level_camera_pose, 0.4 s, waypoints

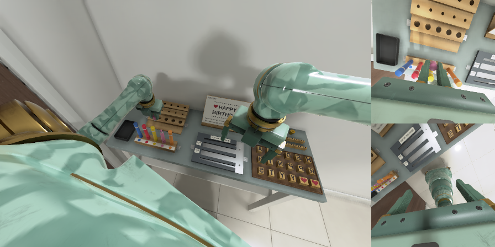R 165 358 195, 0 100 0, 81 0 -59, 110. L -152 519 451, 4 98 18, 97 0 -26, 18. Base. Camera 1488, 0 79 62, 100 0 0
R541590299500600500581500441110 L462630363504598518597500474018 B500500500

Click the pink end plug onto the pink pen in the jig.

L470627349505598517597500474000
